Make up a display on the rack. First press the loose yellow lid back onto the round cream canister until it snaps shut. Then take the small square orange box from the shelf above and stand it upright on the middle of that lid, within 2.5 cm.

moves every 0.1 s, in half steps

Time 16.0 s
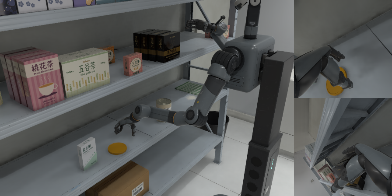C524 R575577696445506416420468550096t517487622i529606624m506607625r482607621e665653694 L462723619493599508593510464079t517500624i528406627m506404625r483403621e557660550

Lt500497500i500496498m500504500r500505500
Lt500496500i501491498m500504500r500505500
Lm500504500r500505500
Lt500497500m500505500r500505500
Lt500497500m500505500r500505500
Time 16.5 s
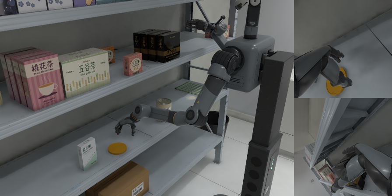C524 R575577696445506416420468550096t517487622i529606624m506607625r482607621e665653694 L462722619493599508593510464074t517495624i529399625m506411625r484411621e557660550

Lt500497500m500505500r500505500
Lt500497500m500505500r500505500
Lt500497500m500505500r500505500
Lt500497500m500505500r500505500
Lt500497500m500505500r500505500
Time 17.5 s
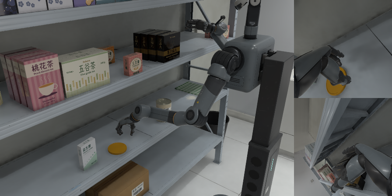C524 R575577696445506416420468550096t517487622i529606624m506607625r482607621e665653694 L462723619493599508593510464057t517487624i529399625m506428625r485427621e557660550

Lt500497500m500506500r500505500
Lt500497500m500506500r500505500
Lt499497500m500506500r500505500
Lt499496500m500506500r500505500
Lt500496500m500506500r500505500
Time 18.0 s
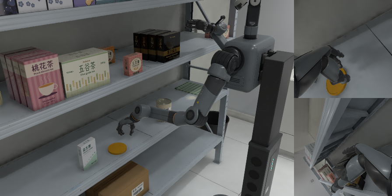C524 R575577696445506416420468550096t517487622i529606624m506607625r482607621e665653694 L462723619493599508593510464048t517482624i529399625m506437625r486434621e557660550

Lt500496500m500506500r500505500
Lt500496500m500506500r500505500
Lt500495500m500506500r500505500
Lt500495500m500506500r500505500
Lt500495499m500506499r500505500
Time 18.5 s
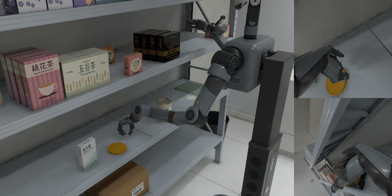C524 R575577696445506416420468550096t517487622i529606624m506607625r482607621e665653694 L462723619493599508593510464037t517476624i529399625m506446625r486442621e557660550

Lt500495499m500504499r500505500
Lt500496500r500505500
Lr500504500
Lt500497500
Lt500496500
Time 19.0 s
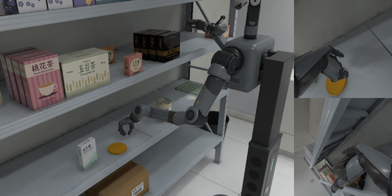C524 R575577696445506416420468550096t517487622i529606624m506607625r482607621e665653694 L462723619493599508593510464030t517470624i529399625m506449624r487448621e557660550

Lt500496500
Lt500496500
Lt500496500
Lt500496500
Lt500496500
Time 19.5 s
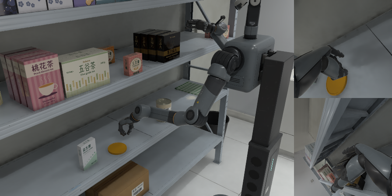C524 R575577696445506416420468550096t517487622i529606624m506607625r482607621e665653694 L462723619493599508593510464024t517464624i529399625m506449624r487448621e557660550

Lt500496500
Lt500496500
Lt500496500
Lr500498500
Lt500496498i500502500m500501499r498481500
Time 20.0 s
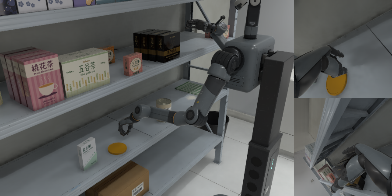C524 R575577696445506416420468550096t517487622i529606624m506607625r482607621e665653694 L462723619493599508593510464019t517459624i529399625m506449624r487447621e557660550

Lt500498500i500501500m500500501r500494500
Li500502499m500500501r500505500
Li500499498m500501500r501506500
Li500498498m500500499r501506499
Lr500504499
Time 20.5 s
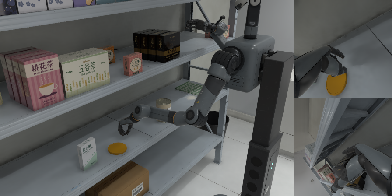C524 R575577696445506416420468550096t517487622i529606624m506607625r482607621e665653694 L462723619493599508593510464016t517458624i528403625m506448625r487445621e557660550

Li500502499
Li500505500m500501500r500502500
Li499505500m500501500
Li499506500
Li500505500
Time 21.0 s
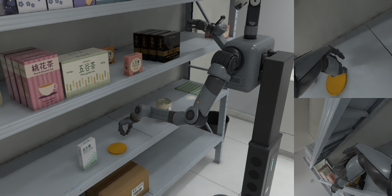C524 R575577696445506416420468550096t517487622i529606624m506607625r482607621e665653694 L462723619493599508593510464013t517458624i528410625m506448625r487448621e557660550

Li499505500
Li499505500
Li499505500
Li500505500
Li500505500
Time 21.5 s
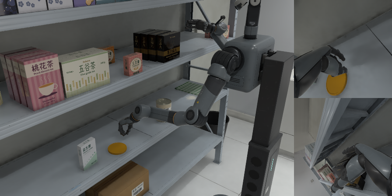C524 R575577696445506416420468550096t517487622i529606624m506607625r482607621e665653694 L462723619493599508593510464009t517458624i527418625m506448625r487448621e557660550

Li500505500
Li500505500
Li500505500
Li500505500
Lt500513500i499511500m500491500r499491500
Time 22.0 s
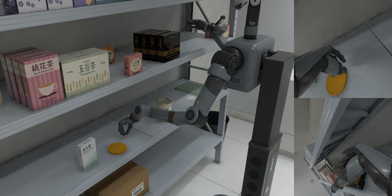C524 R575577696445506416420468550096t517487622i529606624m506607625r482607621e665653694 L462723619493599508593510464005t517458624i526425625m506448625r487448621e557660550

Lt500518500i499506500m500486501r499486500
Lt500519500i500498500m500483500r498482500
Lt500517500i501489500m500483500r498482500
Lt500519499i501485500m500483499r498480500
Lt500520499i502483500m500482500r498479500
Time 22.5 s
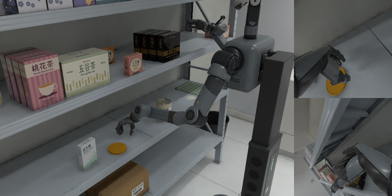C524 R575577696445506416420468550096t517487622i529606624m506607625r482607621e665653694 L462723619493599508593510464050t517487624i527418625m506422625r484420621e557660550

Lt500519500i501485500m500479500r498482500
Lt500517500i502483500m500483501r498481500
Lt500515499i502483498m500483500r498483499
Lt500516495i502485495m500481496r498481496
Lt500516494i502481491m500481493r499487495
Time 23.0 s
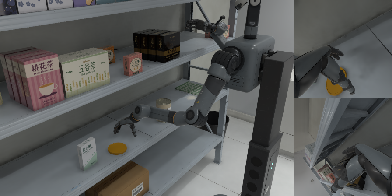C524 R575577696445506416420468550096t517487622i529606624m506607625r482607621e665653694 L462723619493599508593510464096t517514621i529392622m506392624r482390619e557660550

Lt500518491i502480488m500479488r498483489
Lt500520486i502479485m500483488r498483488
Li501490490r499488491
Lm500493494r499493494
Li500499498m500495496r500496496
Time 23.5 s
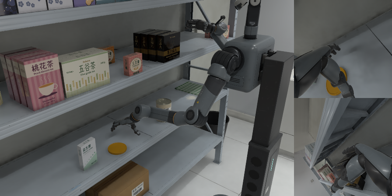C524 R575577696445506416420468550096t517487622i529606624m506607625r482607621e665653694 L462723619493599508593510464096t517536607i532371607m506371609r480372606e557660550

Lt500499500i500500501m500499499r500499500
L494500492t500495504i499504504m500505504r500504504
L484502480499498497500i499505504m500505504
L476502471499496497500t500496505i499507505m500505504r501506505
L474504470t500497504i500501501m500499500r500504503
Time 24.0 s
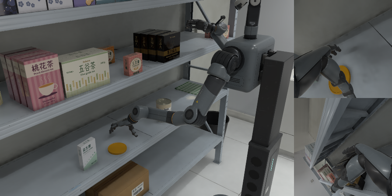C524 R575577696445506416420468550096t517487622i529606624m506607625r482607621e665653694 L459723614494600508593508465096t517531612i531377612m506375613r480376610e555659549

L474504470499498497500t500497502i500503502m500501501
L476506471499496497500t500501500i500502502m500502502
L476508471499496497500t500499501i500501500m500501500
L479512470499498497500t500496503i500502501m500501500
L479516474501498498500t500499501i500501501m500502501
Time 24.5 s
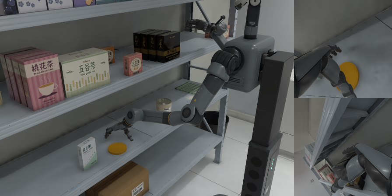C524 R575577696445506416420468550096t517487622i529606624m506607625r482607621e665653694 L453726606496600507594506467096t517528615i531379613m506376613r480378611e552657549

L482524479499496497500t500498501i500501501m500501501
L486530485499496497500t500495502i500503502m500502501
L494536492t499491505i500506503m500503502
L497538497501498498500t500503499i500499500m500500501
L501538498
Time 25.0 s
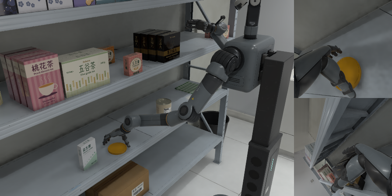C524 R575577696445506416420468550096t517487622i529606624m506607625r482607621e665653694 L450735603499600507595503470096t517524617i531381615m506379615r480378611e549656553

L500532500t500507496
L500526500i500499499
L500516500
hold
hold
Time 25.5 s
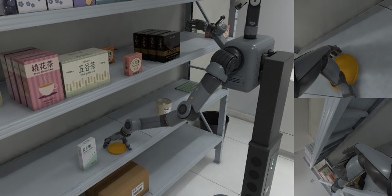C524 R575577696445506416420468550096t517487622i529606624m506607625r482607621e665653694 L450739603498600507595504470096t517529614i531379614m506378615r480378611e548657557

hold
Lm500501500
Lt500495502i499505503m500505503r501505504
hold
Li500504503m500504503r501505504
Li500503502m500504503r501506504
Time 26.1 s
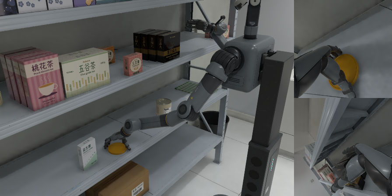C524 R575577696445506416420468550096t517487622i529606624m506607625r482607621e665653694 L450739603498600507595504470096t517524616i530384617m506383618r481383615e548657557

Lt500501500i500503502m500504503r501506504
Lt500502500i500504503m500505503r501506503
Lt500506496m500505503r501506503
Li500504503m500505503r501506503
Li499505503m500505502
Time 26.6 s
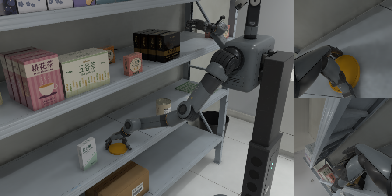C524 R575577696445506416420468550096t517487622i529606624m506607625r482607621e665653694 L450739603498600507595504470096t517530613i530389621m506389623r482392621e548657557

Li499506503m500506502r500505501
Li499507503m500506501r500505500
Lm500505501
Lr500504500
Li500502501r500504500
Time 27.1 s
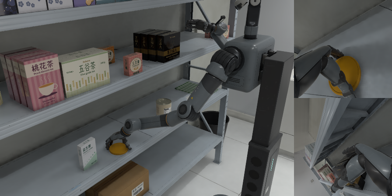C524 R575577696445506416420468550096t517487622i529606624m506607625r482607621e665653694 L450739603498600507595504470096t517530612i529396624m506393624r483399621e548657557

Li499506501r500504500
Li499506501r500504500
Li500504500m500503501r500504500
Li501495499r500505500
Lt500497502i501495499m500499500r500496500
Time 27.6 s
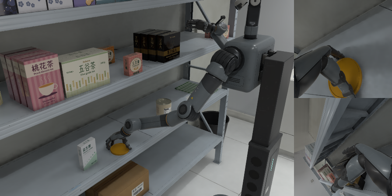C524 R575577696445506416420468550096t517487622i529606624m506607625r482607621e665653694 L450739603498600507595504470096t517531612i528403626m506393624r483406621e548657557

Lt500495503i500498499m500499500
Lt500494504i500501500m500501500r500496500
hold
Lm500502501
hold
hold
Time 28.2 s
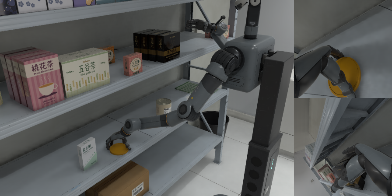C524 R576577696445506416420468550096t517487622i529606624m506607625r482607621e665653694 L450739603498600507595504470096t517526615i528401625m506393624r483401621e548657557

Lt500499500m500501500
L503504499t500500499i500499500m500500499
L506504496t500500499m500499499r500499500
L508504494t500500499
L508504494
L508502494
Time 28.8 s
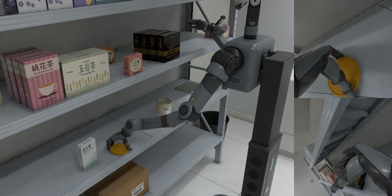C524 R575577696445506416420468550096t517487622i529606624m506607625r482607621e665653694 L451739603498600507595504470096t517527613i529399625m506390623r483400621e549657556

L508502496
L503502497498500499500
Li500502500
hold
Lt500502499i500499500m500498500r500498500
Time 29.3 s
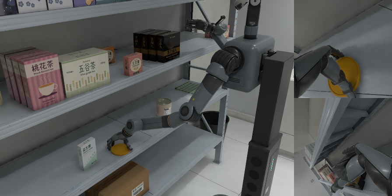C524 R575577696445506416420468550096t517487622i529606624m506607625r482607621e665653694 L452739602498600506595504470096t517527613i528400625m506391623r483400621e550658555

Lt500502500i501494498m500494498r500495499
Li501494498
L499502502i501494498m500494498r500496499
Lm500498500
Li500499500m500500501
